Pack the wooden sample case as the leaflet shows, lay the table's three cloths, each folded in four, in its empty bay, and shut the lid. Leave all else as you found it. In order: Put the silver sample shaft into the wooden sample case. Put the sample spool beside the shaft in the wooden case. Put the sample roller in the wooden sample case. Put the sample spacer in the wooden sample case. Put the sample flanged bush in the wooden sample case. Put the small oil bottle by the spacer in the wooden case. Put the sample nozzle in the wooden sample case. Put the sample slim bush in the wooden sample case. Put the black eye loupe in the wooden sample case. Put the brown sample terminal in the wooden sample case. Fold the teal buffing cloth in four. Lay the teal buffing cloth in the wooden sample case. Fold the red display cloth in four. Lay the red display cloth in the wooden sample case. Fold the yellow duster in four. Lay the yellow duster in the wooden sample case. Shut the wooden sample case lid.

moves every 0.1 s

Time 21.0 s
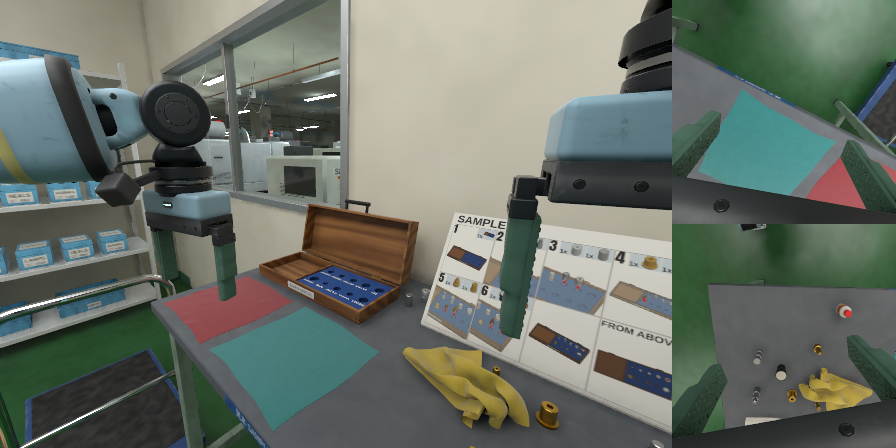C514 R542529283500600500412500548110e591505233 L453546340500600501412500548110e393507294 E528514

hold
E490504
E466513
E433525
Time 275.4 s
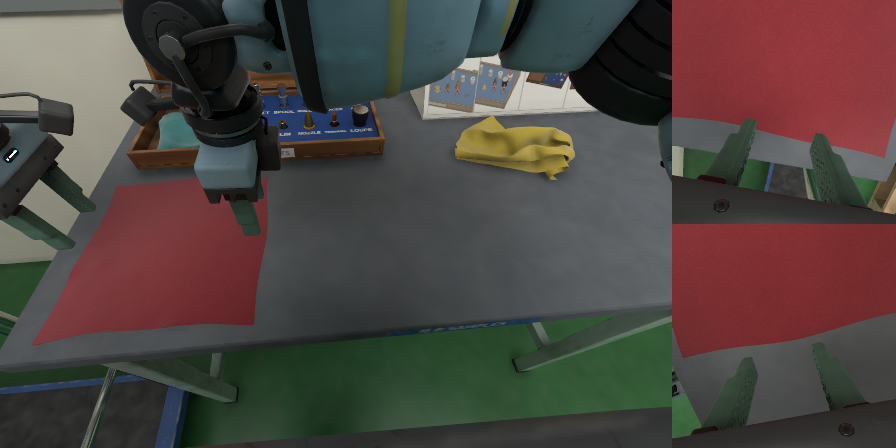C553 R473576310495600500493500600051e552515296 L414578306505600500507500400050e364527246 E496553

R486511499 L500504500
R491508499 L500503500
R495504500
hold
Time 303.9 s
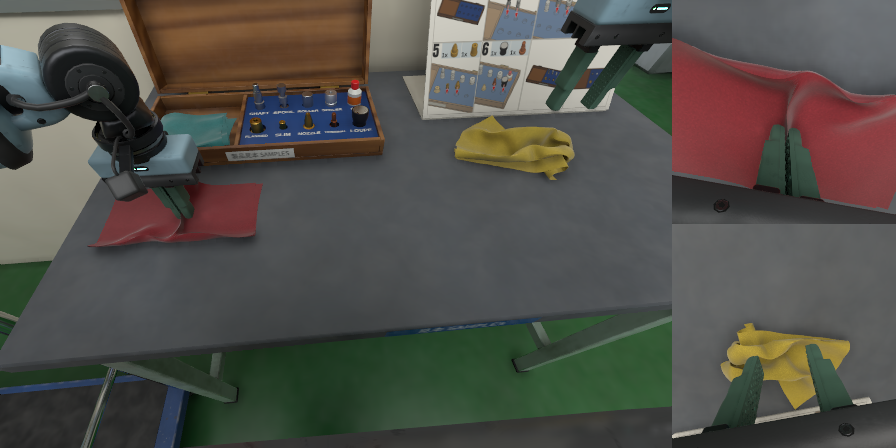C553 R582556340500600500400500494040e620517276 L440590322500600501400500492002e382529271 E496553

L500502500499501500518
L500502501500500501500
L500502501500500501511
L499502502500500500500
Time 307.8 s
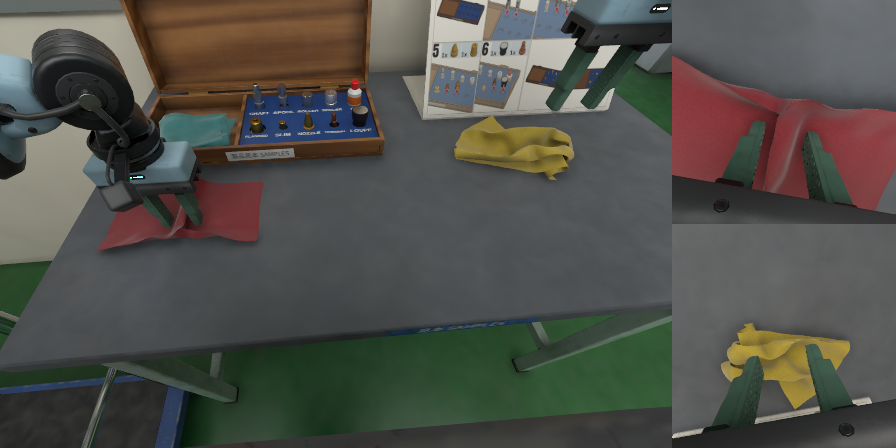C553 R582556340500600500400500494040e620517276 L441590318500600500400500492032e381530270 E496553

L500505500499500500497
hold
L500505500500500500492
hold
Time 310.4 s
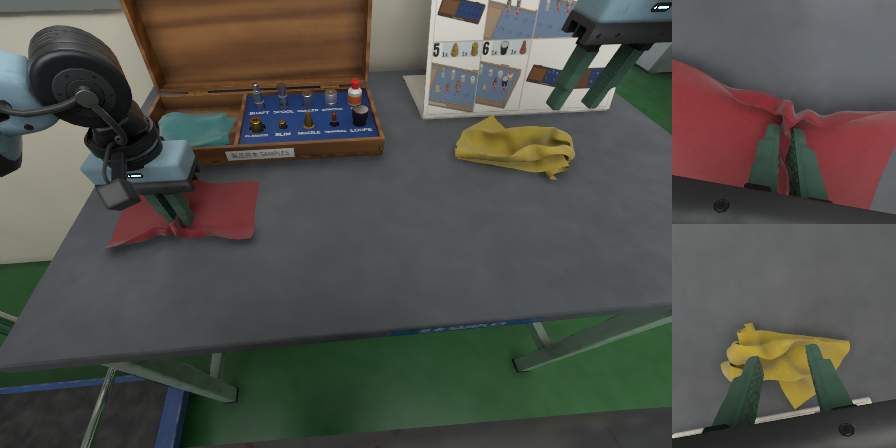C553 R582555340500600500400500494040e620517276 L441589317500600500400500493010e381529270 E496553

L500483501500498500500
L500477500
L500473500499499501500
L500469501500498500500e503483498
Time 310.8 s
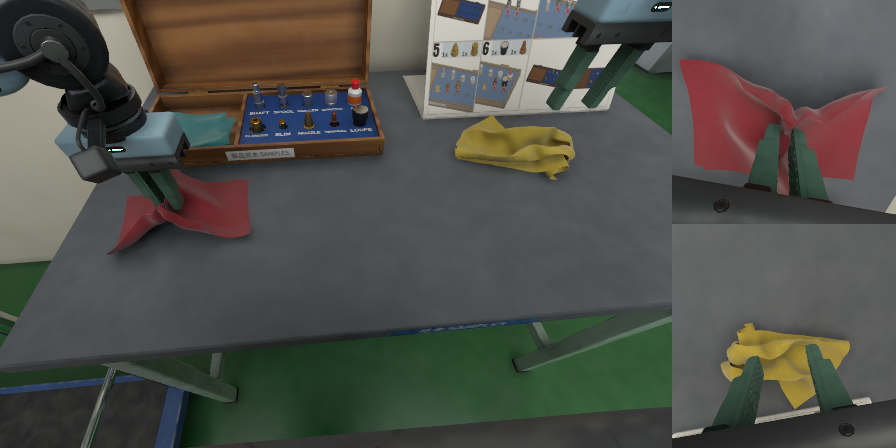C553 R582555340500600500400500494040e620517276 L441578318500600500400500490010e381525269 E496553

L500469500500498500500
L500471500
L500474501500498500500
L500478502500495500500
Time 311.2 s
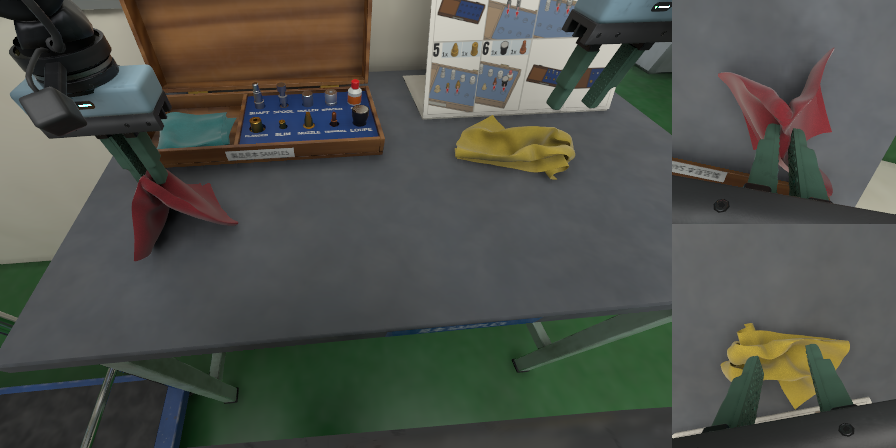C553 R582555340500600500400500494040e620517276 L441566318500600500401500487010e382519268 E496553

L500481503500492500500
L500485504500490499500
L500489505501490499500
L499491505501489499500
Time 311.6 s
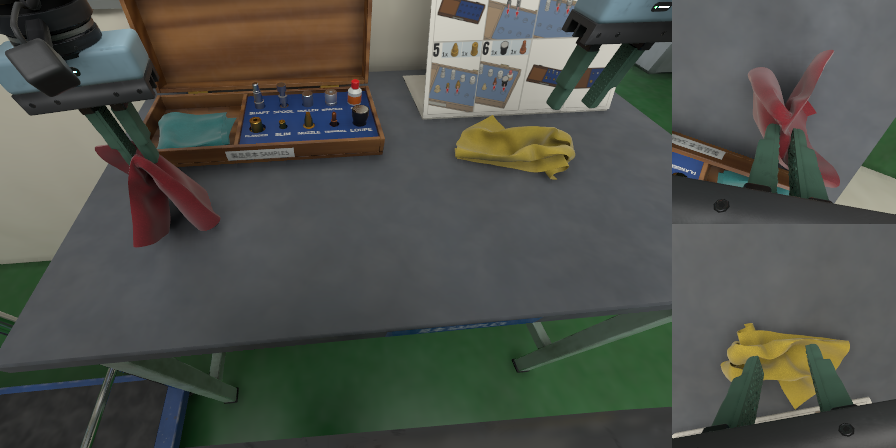C553 R582555340500600500400500494040e620517276 L441560320501600501404501473010e384516268 E496553

L499491505501489498500
L500492506501489498500
L499492506502488499500
L499492505502488499500e501493498
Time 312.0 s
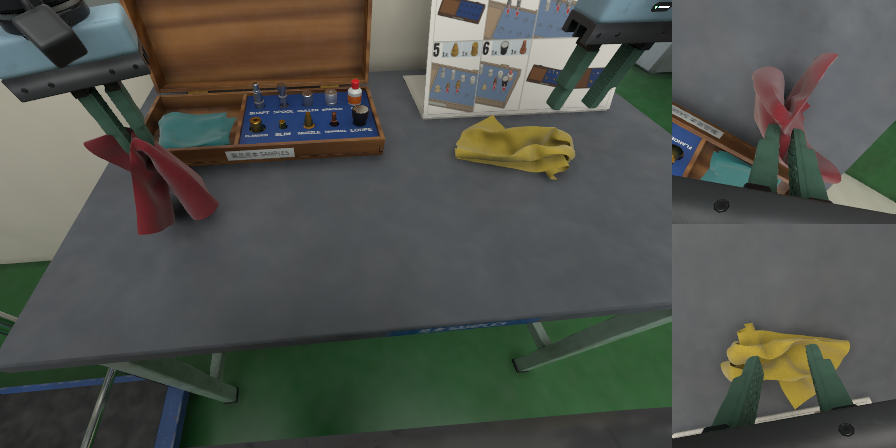C553 R582555340500600500400500494040e620517276 L440557322503600502409504459010e384515268 E496553

L499492505501489499500
L500492506501489498500
L500492506501489498500
L500492505501489499500
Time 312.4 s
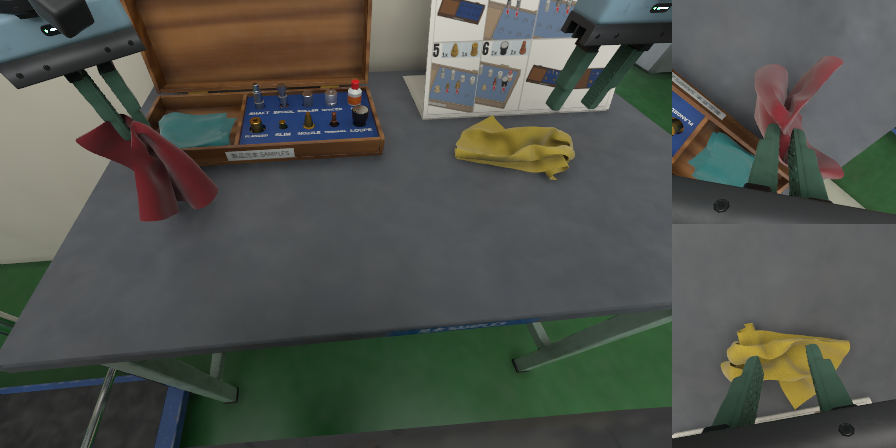C553 R582555340500600500400500494040e620517276 L440553324505600505419507442010e385513268 E496553

L499492505501489499500
L499492506501489499500
L500492506501489499500
L500492505501489499500
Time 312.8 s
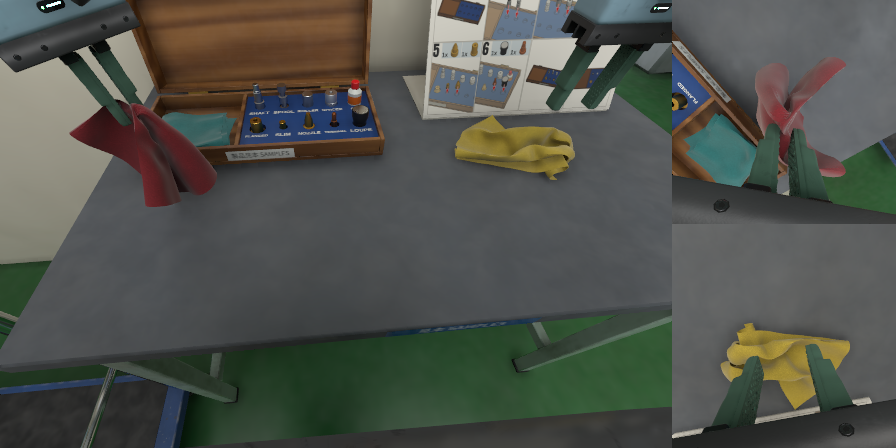C553 R582555340500600500400500494040e620517276 L440550327505600507429509430010e386512268 E496553

L499492505501488498500
L499492505501488498500
L499492506501489499500
L500492506501490499500e503493499
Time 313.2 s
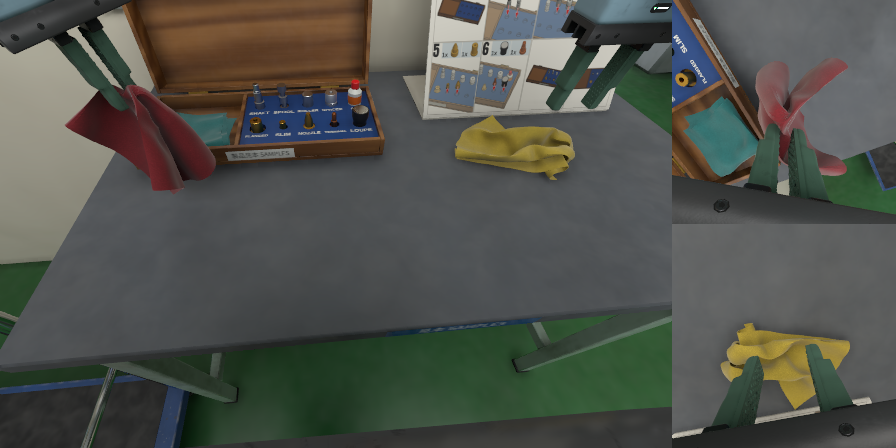C553 R582555340500600500400500494040e620517276 L440546329506599509443511419010e387510268 E496553

L500492505501490499500
L499493504501491499500
L499495503501493499500
L500497503501495499500
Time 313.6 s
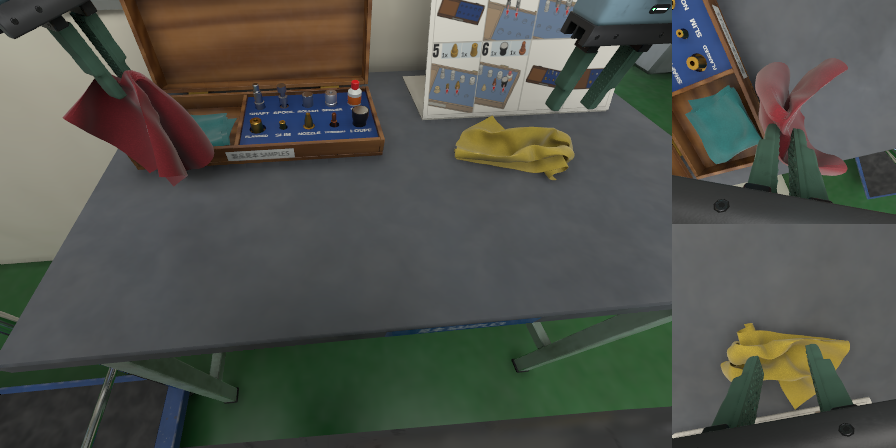C553 R582556340500600500400500494040e620517276 L439544331507599512453513413010e387508268 E496553

L500498502500496500500
L500499501500498500500
hold
hold
hold
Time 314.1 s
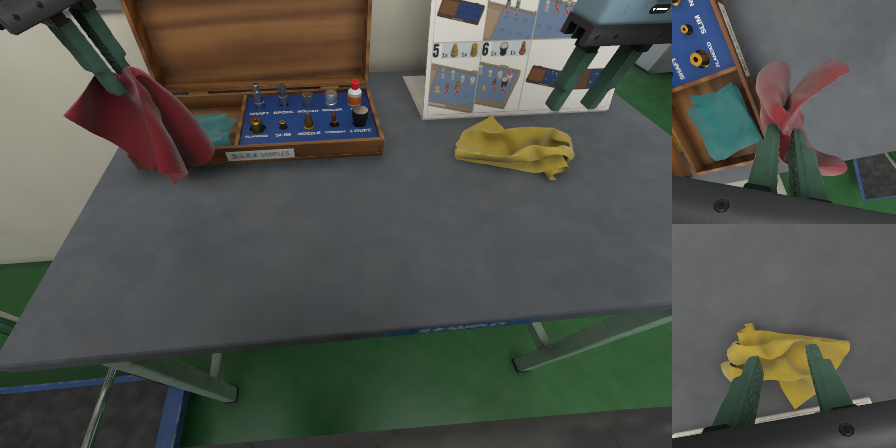C553 R582556340500600500400500494040e620517276 L439543331506599512455514412010e388508268 E496553

hold
hold
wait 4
L499500499500501500500
L498500498500503500500
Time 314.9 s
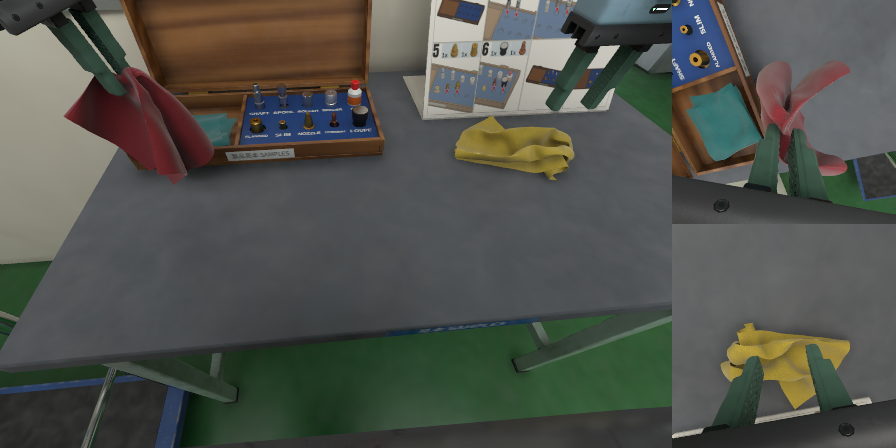C553 R582556340500600500400500494040e620517276 L439543331507599512455514412010e388508268 E496553

L497500497499505501500
L496501497499507501500
L495501496499509501500
L494501494499511501500
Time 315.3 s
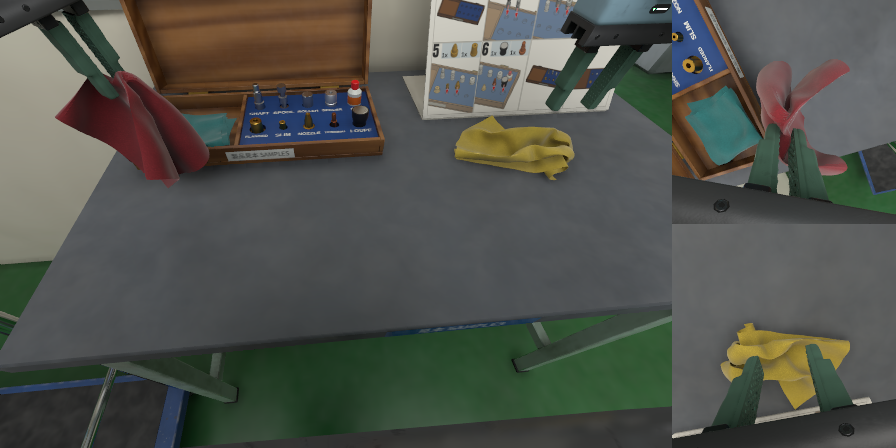C553 R582556340500600500400500494040e620517276 L437544330506599510446512417010e386509267 E496553

L493501493499512501500
L493502493499512502500
L493502493499512502500
L493501494499512501500
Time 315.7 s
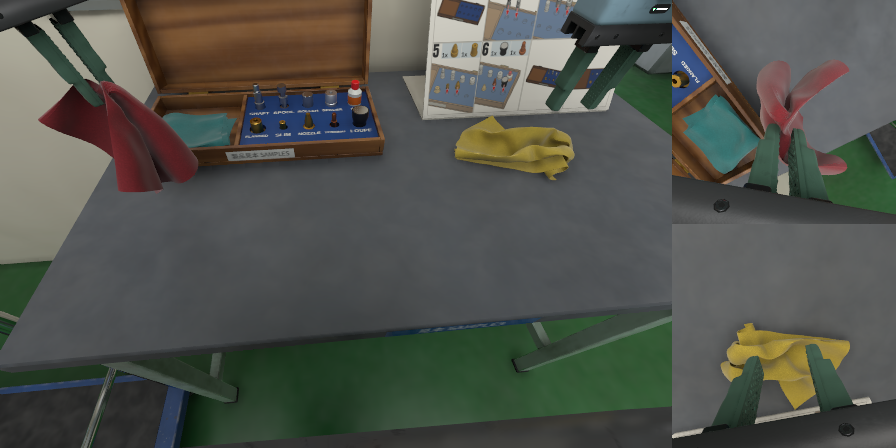C553 R582556340500600500400500494040e620517276 L435544327506600508432509427010e384510266 E496553

L492501494499513501500
L492502493499513502500e495499494
L493502493499513502500
L493501493499512501500
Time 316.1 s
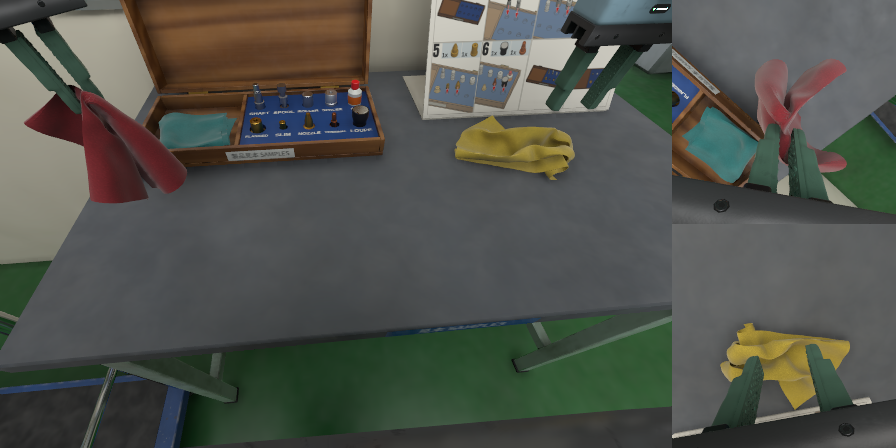C553 R582556340500600500400500494040e620517276 L431545324505600505419507442010e382511264 E496553

L492501494499512501500
L492501494499512501500
L493501494499513502500
L493502493499513502500
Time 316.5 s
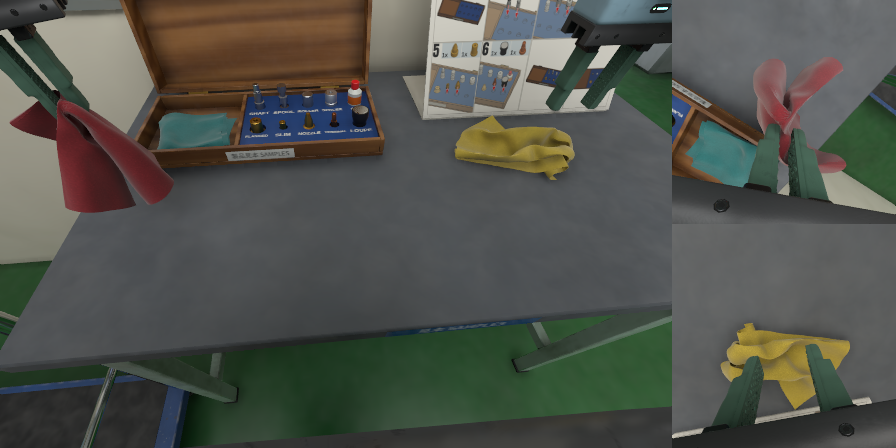C553 R582556340500600500400500494040e620517276 L428545321504600503411505455010e380512262 E496553

L493502493499512501500
L492502493499512501500
L492501494499512501500
L493501494499512502500
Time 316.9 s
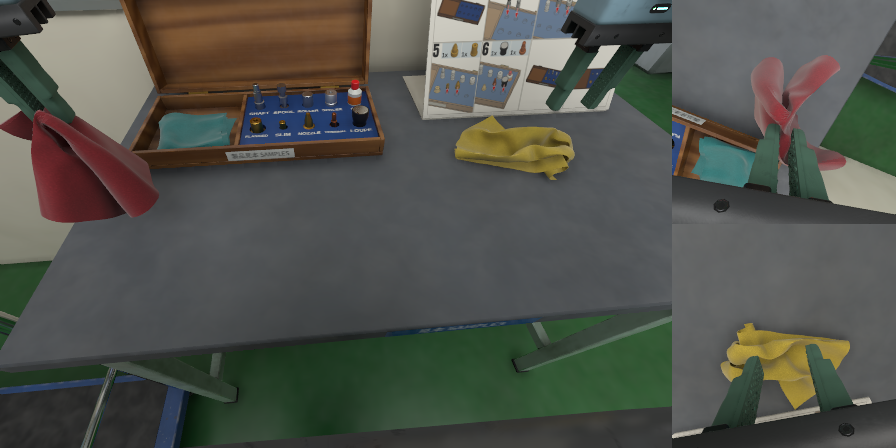C553 R582556340500600500400500494040e620517276 L425546319502600502404503473010e377514260 E496553

L494503494499513502500
L495505494499512502500
L499510495499509503500
L504515497499506505500e502501503
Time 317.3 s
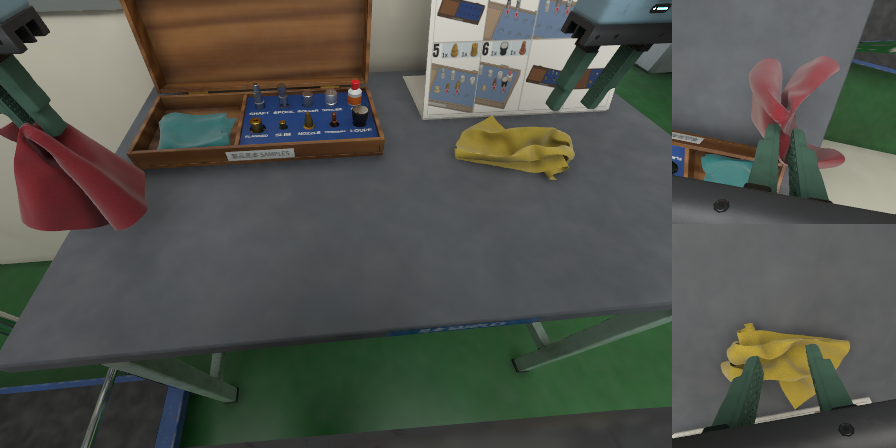C553 R582556340500600500400500494040e620517276 L423549316499600500400499492010e376515260 E496553

L509522499499503508500e507499508
L514525501500501509500e510500512
L519525501500500509500e514500516
L522522501499500509500
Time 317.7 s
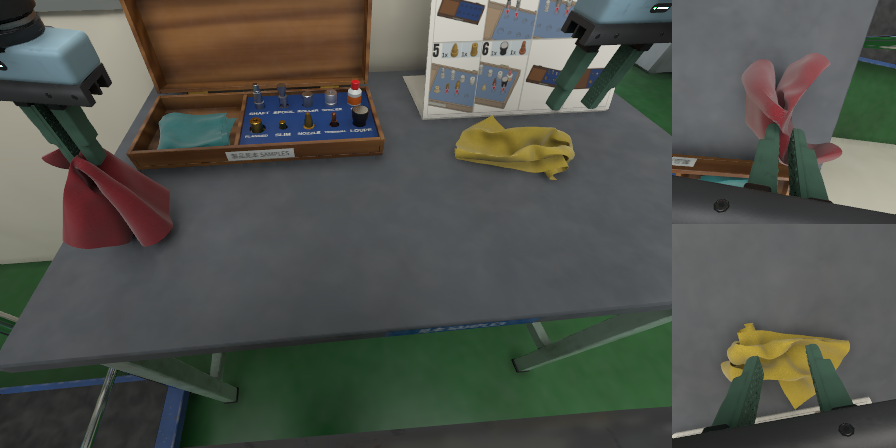C553 R582555340500600500400500494040e620517276 L429558316486599499401486494010e380515265 E496553

L526518501499500509500
L528515502500500508500
L529515502500500507500
L529515502500500507500
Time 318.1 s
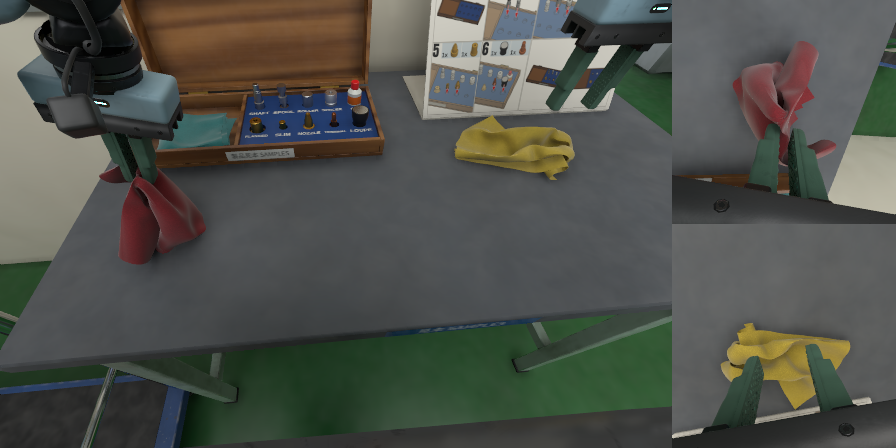C553 R582556340500600500400500494040e620517276 L440566316474597499404474495010e391515274 E496553

L529515502500500507500
L529516502500500506500e532500519
L529516501500500506500e532500517
L528517501500500505500e531504516
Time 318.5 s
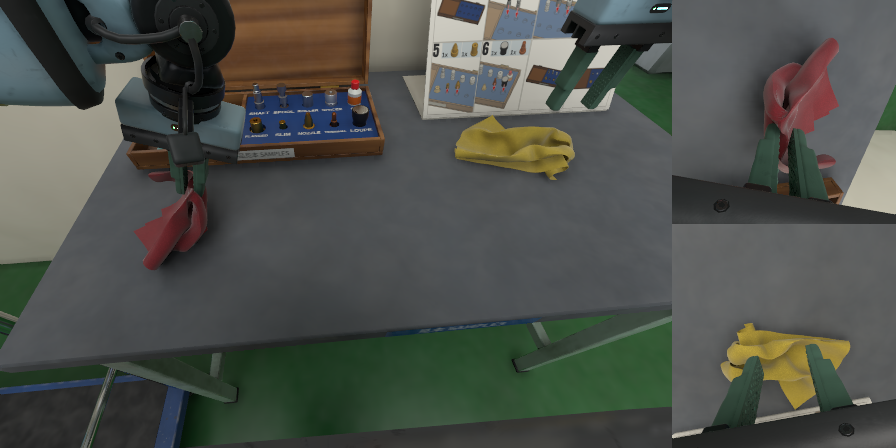C553 R582556340500600500400500494040e620517276 L453572317464593498407464494010e405515282 E496553

L526519501499500505500e530508515
L524520502499500504500e531502512
L520517502500500503500e527495507
L516513501501500502500e521497505
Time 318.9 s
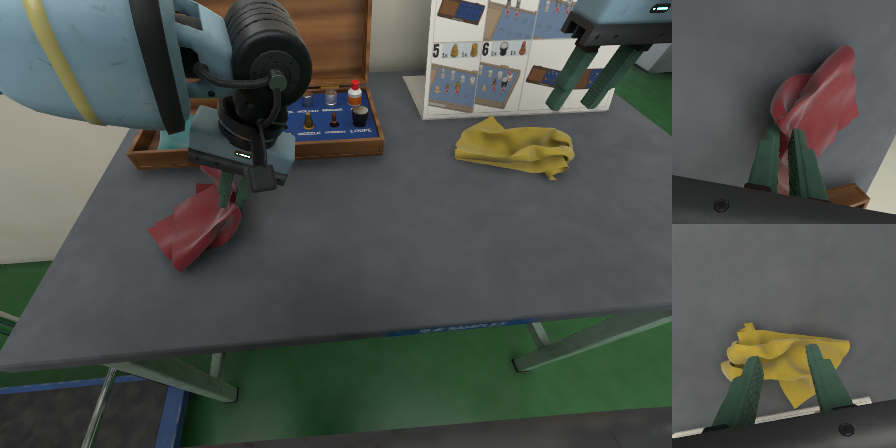C553 R582556340500600500400500494040e620517276 L463581318458591497409458495010e418516287 E496553

L511510500500500502500
L508507500
hold
L501501500
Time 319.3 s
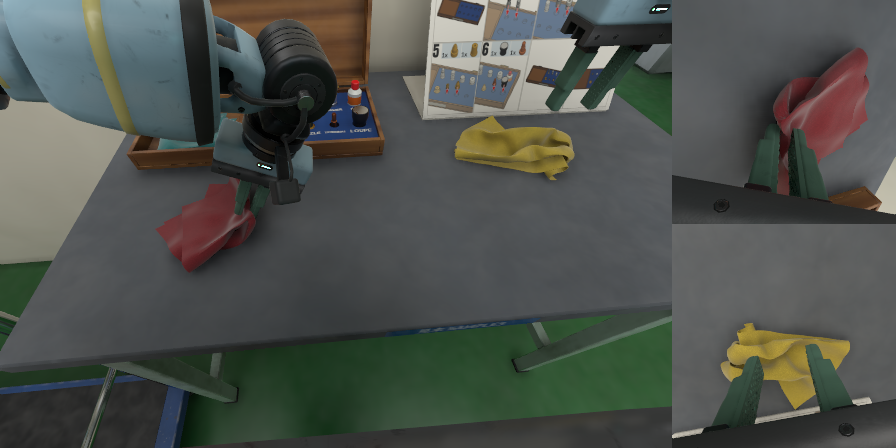C553 R582556340500600500400500494040e620517276 L466584318456590497410456495010e422517289 E496553

hold
hold
hold
L500500500500500500520
hold
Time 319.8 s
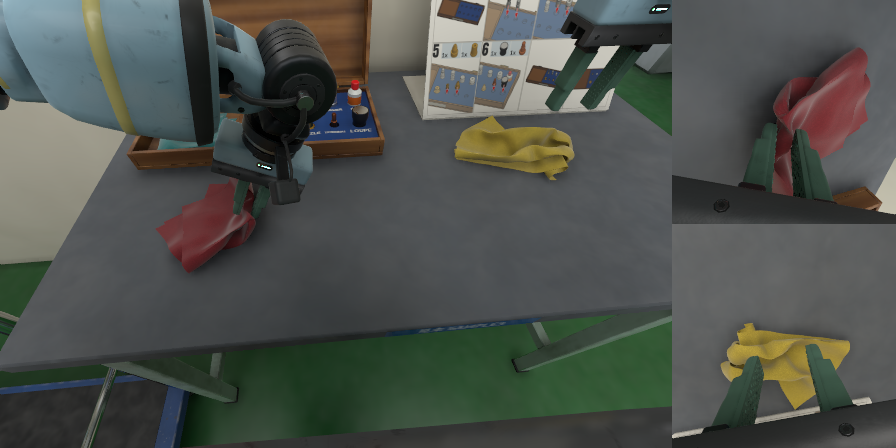C553 R582556340500600500400500494040e620517276 L466584318457590497410456495022e422517289 E496553

hold
hold
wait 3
L501499501500500499507
L502499502500500498500
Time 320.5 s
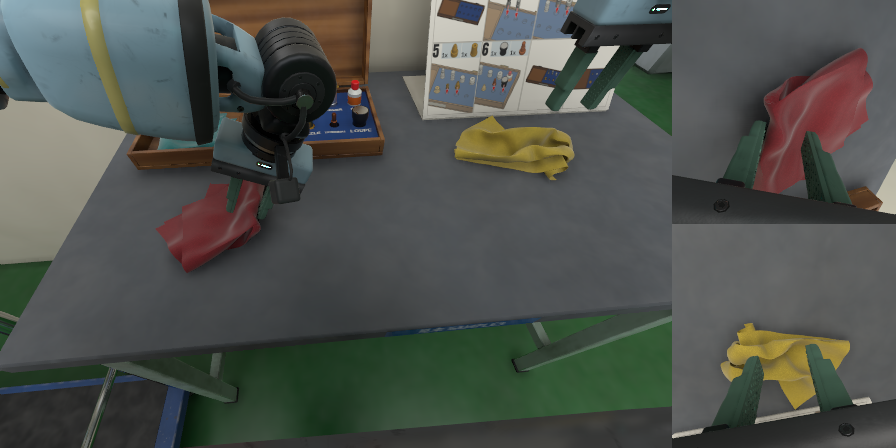C553 R582556340500600500400500494040e620517276 L467583318457590497410457495037e422517289 E496553

L502499502501500497510
L502499502501500496500
L502498502500500495506
L501499503500500495500
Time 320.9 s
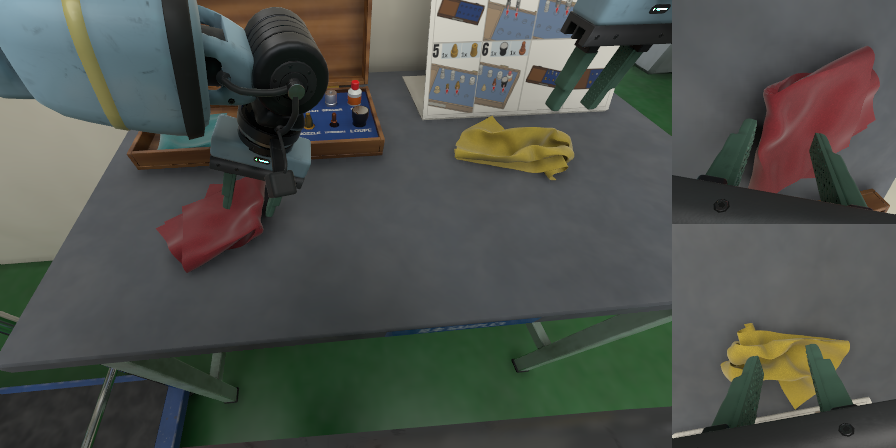C553 R582556340500600500400500494040e620517276 L468583319463593498407463494050e420517288 E496553

L501499505501501495500
L500499506501501495500
L499499507500500495500
L499500508500499494500
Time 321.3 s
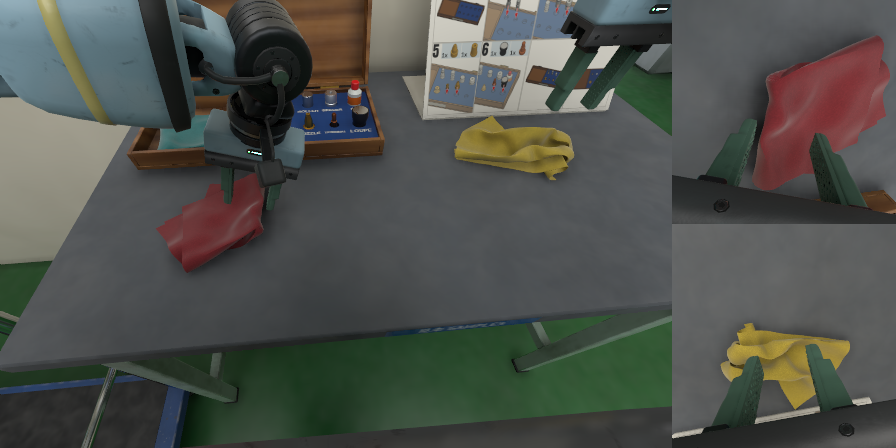C553 R582556340500600500400500494040e620517276 L467583322470595499405470495050e417518288 E496553

L499500508500500494503
L498500508500500495500
L498500508501500495500
L499501508501500495500
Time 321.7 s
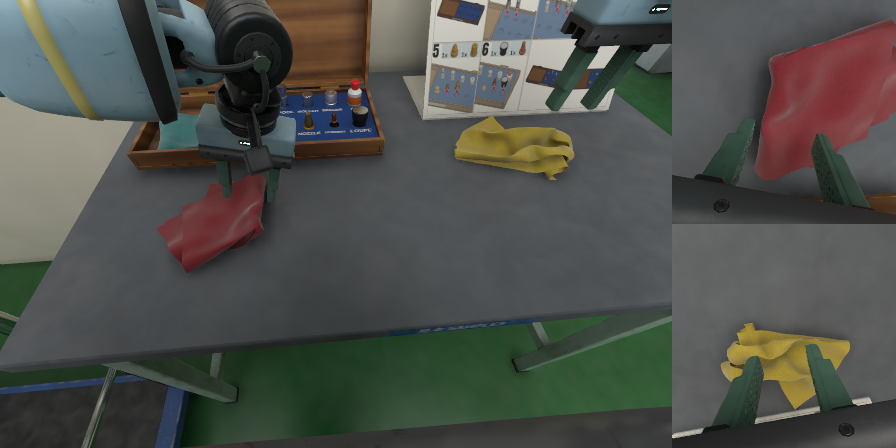C553 R582556340500600500400500494040e620517276 L467583325477597499403477494053e414520287 E496553

L499501508500500495500
L499501507500500494500
L498503506501500495503
L498506504501500497500
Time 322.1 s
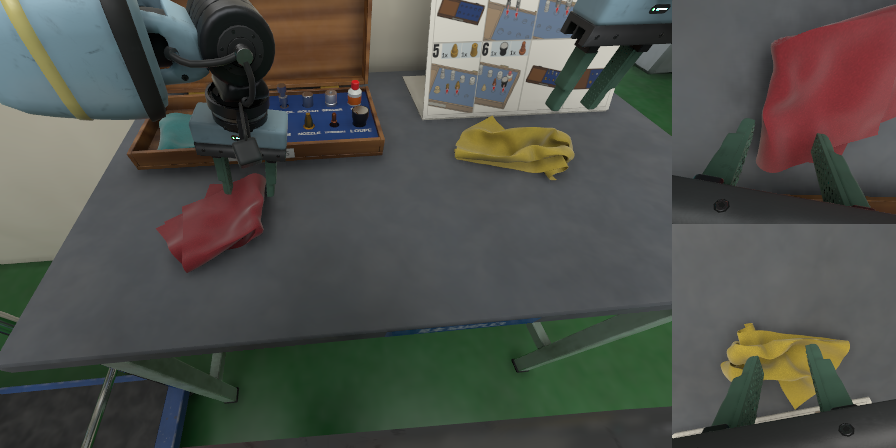C553 R582556340500600500400500494040e620517276 L466584328485599500401485494053e411521287 E496553

L498509503500500499500
L497510502
L498509501
L498507501
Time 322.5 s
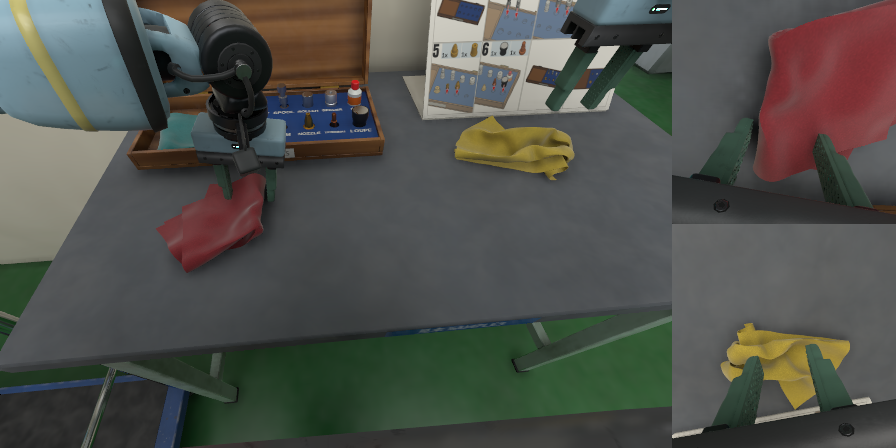C553 R582556340500600500400500494040e620517276 L465587329486599500401486494056e410524287 E496553

L499505500
hold
hold
hold
L500497500
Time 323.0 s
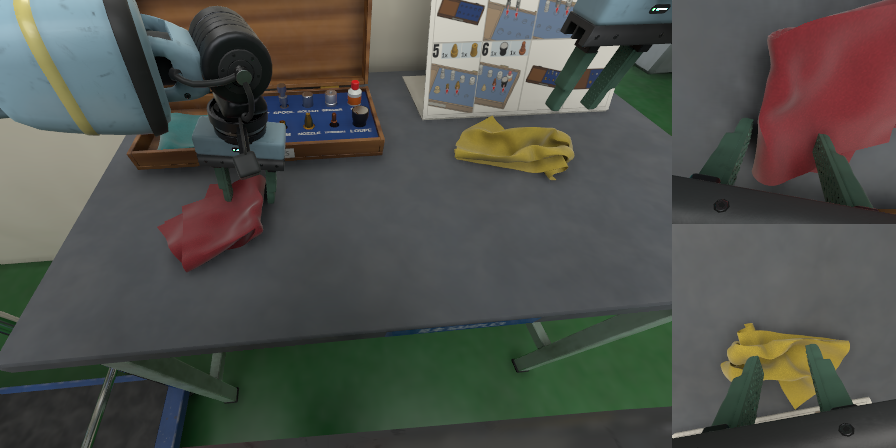C553 R582556340500600500400500494040e620517276 L465588329486599500401486494056e410524287 E496553

L500493500
L499487500
L499483500
L497480500e498488496
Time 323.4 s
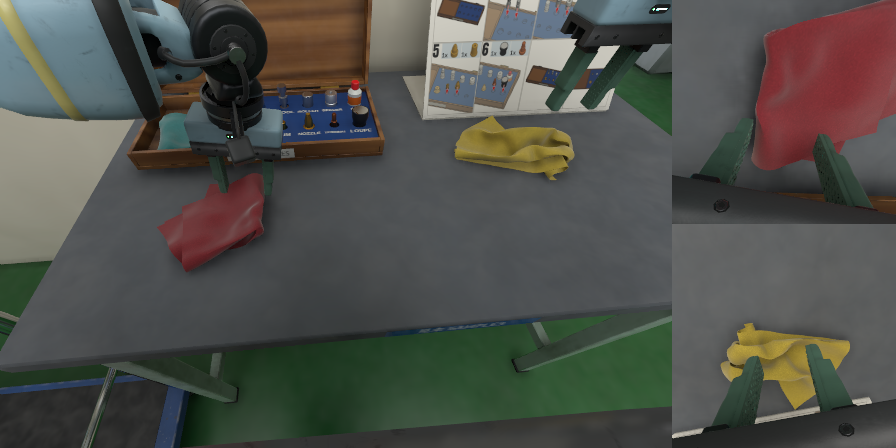C553 R582556340500600500400500494040e620517276 L465584329486599500401486494056e409522286 E496553

L495481499500501500496e496488495
L492486498499505498500e490494494
L489492496499508496497e485498493
L486498495499510496500
